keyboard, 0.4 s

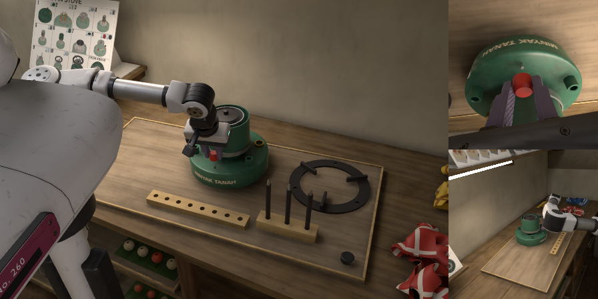R -64 653 862, 8 94 33, -97 -1 26, 25. Base. Camera 779, -3 60 80, 100 5 0

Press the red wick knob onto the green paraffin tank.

> f14 w1 x24
